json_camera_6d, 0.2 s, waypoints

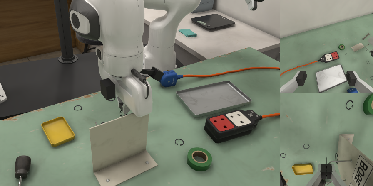R -40 32 654, -2 83 56, 52 49 -70, 1. L 333 -222 675, -2 98 -19, -99 -5 -15, 80. Camera 1362, 5 -80 -60
{"right": {"position": [-0.040, 0.032, 0.654], "rotation": [0.854, -0.274, 0.442, 0.519, 0.488, -0.702], "gripper": 0.001}, "left": {"position": [0.333, -0.222, 0.675], "rotation": [0.157, -0.185, -0.970, -0.987, -0.053, -0.149], "gripper": 0.080}}

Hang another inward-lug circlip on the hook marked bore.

{"right": {"position": [-0.030, 0.043, 0.642], "rotation": [0.855, -0.273, 0.440, 0.518, 0.484, -0.706], "gripper": 0.000}, "left": {"position": [0.333, -0.222, 0.675], "rotation": [0.156, -0.185, -0.970, -0.987, -0.053, -0.149], "gripper": 0.080}}
